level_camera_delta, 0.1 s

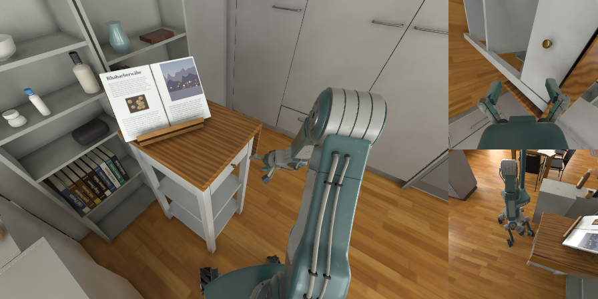R 139 661 529, -57 71 41, -71 -68 19, 70. Camera 1482, 0 73 68, 100 0 0

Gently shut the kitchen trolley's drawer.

done
